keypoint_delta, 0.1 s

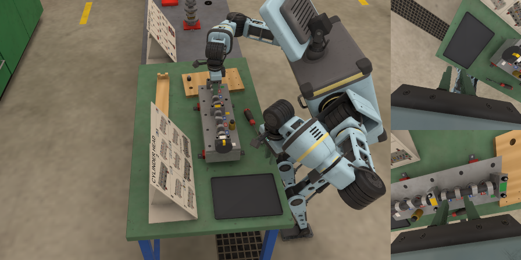R 52 1029 1240, 0 100 0, -6 0 100, 36. L 221 931 749, 0 100 0, -38 0 93, 21. Base. Camera 1229, -3 72 69, 100 4 0

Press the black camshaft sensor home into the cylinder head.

R474500558501501501501501501 B500500500
